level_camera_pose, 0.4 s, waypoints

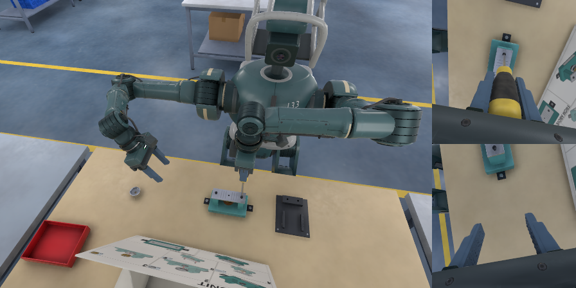R -178 642 474, 50 86 -9, -18 0 -98, 60. L 78 583 421, 0 100 1, -22 1 -98, 29. Base. Camera 790, 0 74 67, 100 1 0
R455660369550586491482500402060 L520646355500600501478501402029 B500500500

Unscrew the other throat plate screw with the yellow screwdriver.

R455660368 L519647355500600500567500426000
